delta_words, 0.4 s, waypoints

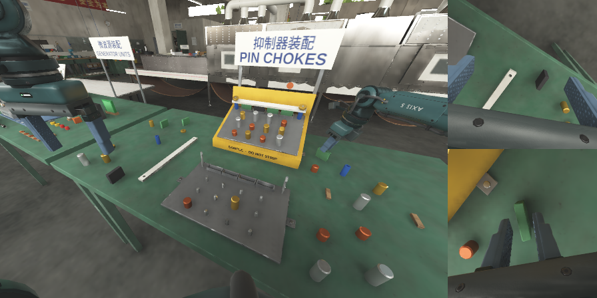R 397 322 479, -13 97 22, 87 1 49, 26. L -294 167 254, 0 100 0, -99 0 10, 110. Base. Head 6 34. Camera 1226, 0 57 82, 100 0 0

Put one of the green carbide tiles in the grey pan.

R left 1 down 22 tipaway 0 L right 0 B500500500 E500500
